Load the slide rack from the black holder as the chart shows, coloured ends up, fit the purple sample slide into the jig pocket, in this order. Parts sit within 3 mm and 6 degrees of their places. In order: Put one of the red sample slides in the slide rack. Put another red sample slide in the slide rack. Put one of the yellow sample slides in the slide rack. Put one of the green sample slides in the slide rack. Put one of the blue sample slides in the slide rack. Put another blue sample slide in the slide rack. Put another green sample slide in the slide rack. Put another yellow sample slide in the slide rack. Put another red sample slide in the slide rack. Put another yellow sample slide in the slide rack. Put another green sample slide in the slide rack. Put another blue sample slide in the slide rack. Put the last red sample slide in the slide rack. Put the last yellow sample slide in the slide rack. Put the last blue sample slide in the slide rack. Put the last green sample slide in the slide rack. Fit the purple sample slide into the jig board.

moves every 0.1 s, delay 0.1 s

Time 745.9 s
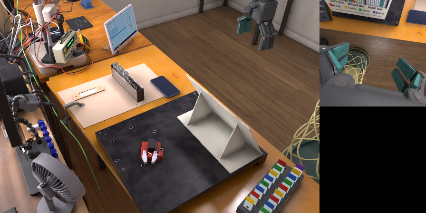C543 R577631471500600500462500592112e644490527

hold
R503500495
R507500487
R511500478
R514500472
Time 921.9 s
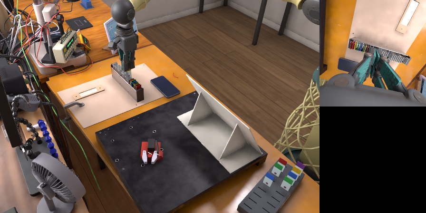C543 R464675500500600500443500582000e550580577

hold
hold
R501499499
R501500499
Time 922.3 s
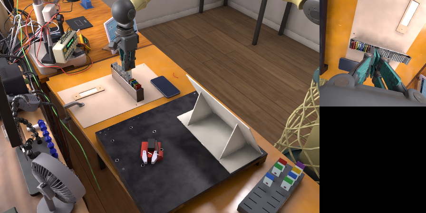C543 R465674500500600500443500582000e550579577

hold
hold
hold
hold
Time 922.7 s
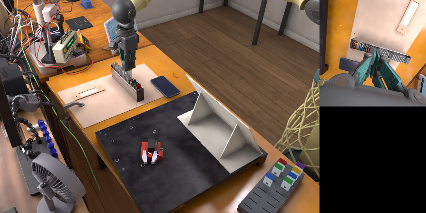C543 R465674499499600500443500582000e550580577

hold
R500504501
R501507501
R500510500
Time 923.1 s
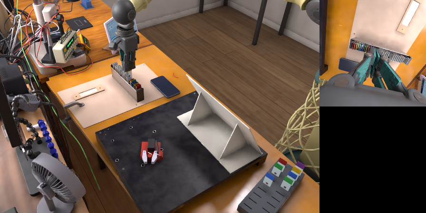C543 R465675499500600500443500582000e549580577

R500511500
R500512500
R502512500
R502510499
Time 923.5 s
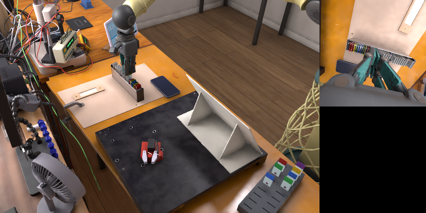C543 R465681500500600500443500582000e548581576

R502508499
R501506499e499505500
R501504498
hold
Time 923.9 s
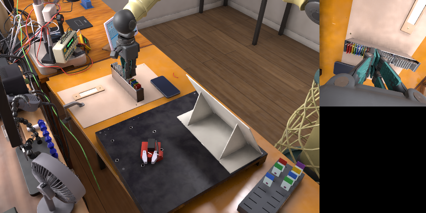C543 R465684500500600500443500582000e548582576

hold
hold
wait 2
R501500500
hold
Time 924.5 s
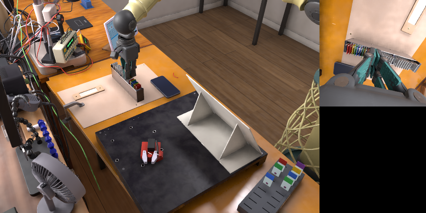C543 R465684500500600500443500582000e548582575

hold
R500499500
hold
hold
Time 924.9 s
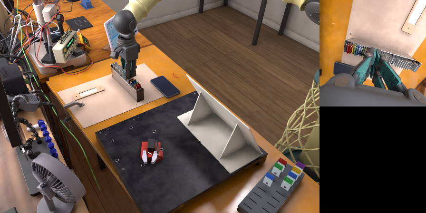C543 R465684500500600500443500582000e548582576

R501500500500499500514
R500500500500499500506
R500500500500500500500
hold
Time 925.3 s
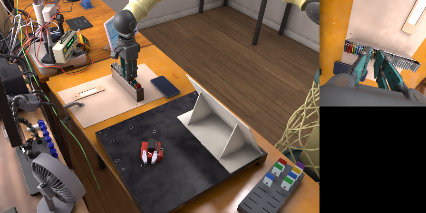C543 R465684500500600500442500582020e548582576

hold
hold
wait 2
R501495500
R502490499
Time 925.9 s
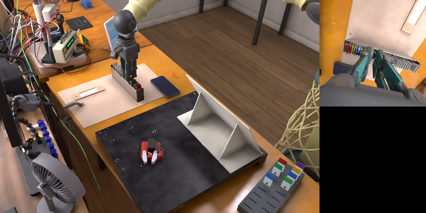C543 R465685500500600500443500582012e548582576

R502483499
R502477499
R502473494500501500500e503496503
R505472488
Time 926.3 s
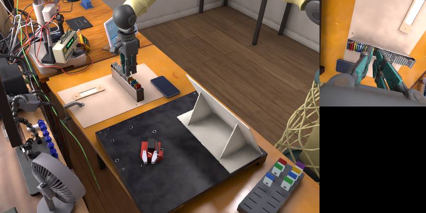C543 R465678500500600500443500582012e549581577

R510476478501503500500
R515479468501504500500
R518482459500505500500e493481482
R520485454500506500500
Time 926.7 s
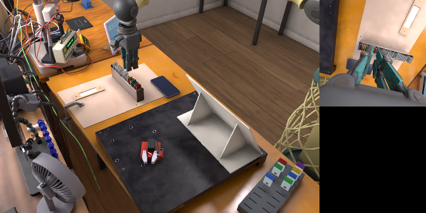C543 R469668492500600500446500584012e549574574

R522489453500507500500e490481476
R522490452500508500500
R522494454499508499500e490484474
R521495454499509500500
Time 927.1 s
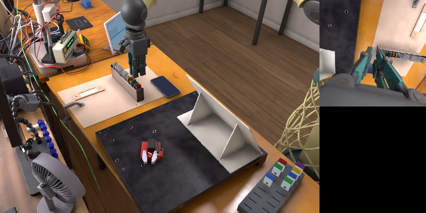C543 R477663472499600501455499589012e544563562

R521495455499510500500e491486472
R520494455499510499500
R519497458499510499500e491484466
R519497456499511500500
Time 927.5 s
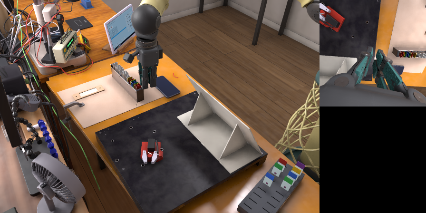C543 R487660451499600501468499595012e540554547

R522495454499511500500e494484463
R523494454499511500500
R523496455499511500500e496486461
R521498456499512500500
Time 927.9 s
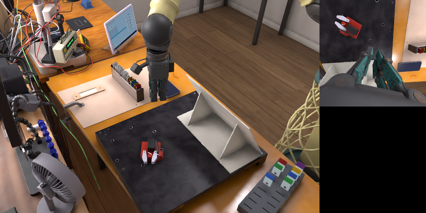C543 R496658431500600501484499599012e538546530

R521501456499512500500e498488458
R522501455499512500500
R523501455500512500500e500491456
R524500455500512500500
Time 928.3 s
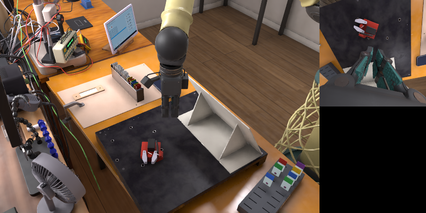C543 R505658412499600500502500600012e537540511

R524502456499512500500e503492456
R524502455499512500500
R525502455499512500500e506494455
R526501455499512500500
